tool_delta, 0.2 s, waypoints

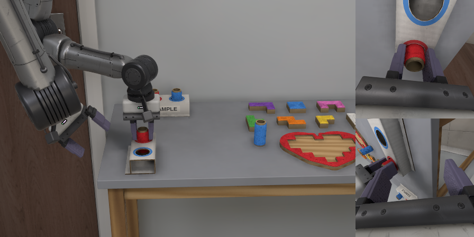R -231 616 1203, 71 70 2, -70 71 -2, 94. L -102 624 1243, 0 100 0, -100 0 -3, 32. Base. Camera 685, -1 42 91, 100 1 0

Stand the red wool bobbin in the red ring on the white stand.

R500500500 L500500500500500500515 B500500500
